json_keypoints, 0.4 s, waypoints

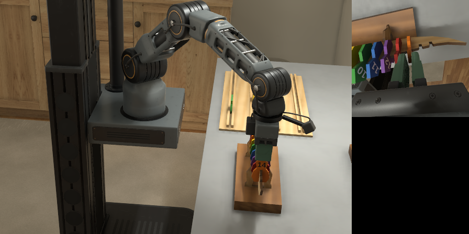R 418 -443 163, 0 0 -100, -3 -100 0, 9. Base. Camera 299 -1675 888, -7 89 -46, 100 9 2
{"arm": {"points": [418.8, -442.4, 283.5, 418.7, -428.2, 163.4, 417.9, -457.2, 163.5]}, "base": [0.0, 0.0, 0.000]}

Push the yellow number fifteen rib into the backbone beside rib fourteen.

{"arm": {"points": [418.8, -392.1, 328.4, 420.7, -377.7, 208.4, 415.9, -406.9, 208.4]}}
